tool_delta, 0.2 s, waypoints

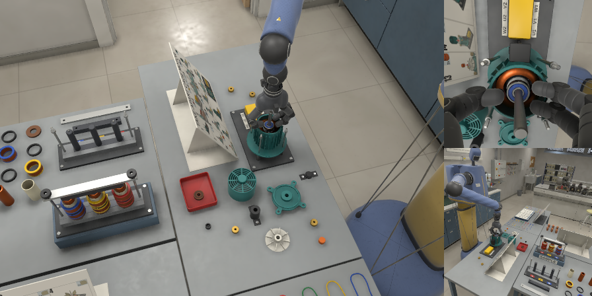R 167 1200 908, 2 100 0, 96 -2 26, 37, tips 0 -31 157, 15 29 161, -15 29 160. Base. Camera 1357, 0 83 56, 100 0 0

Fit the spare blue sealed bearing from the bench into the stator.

R500499479499501500528t500481514i500517516m500517516 B499500500
